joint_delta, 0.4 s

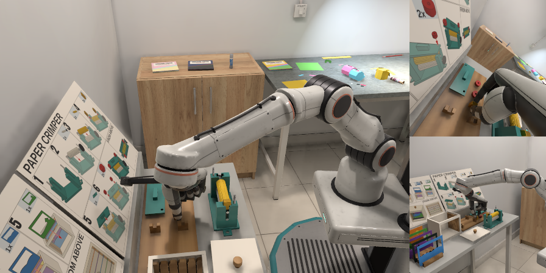R joints -35 42 60 -73 121 80, 646 259 42, 0 0 -100, 8 -100 0, 0, tips 21 52 176, 23 80 178, 9 61 101, -14 57 90, -30 56 81. Torso joints 302. Base. Camera 511 891 678, 8 -85 -53, -100 -9 -1

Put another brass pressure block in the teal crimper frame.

R500496418416619379500t501510497i502492497m500500493r500501493l500502494 B500500500
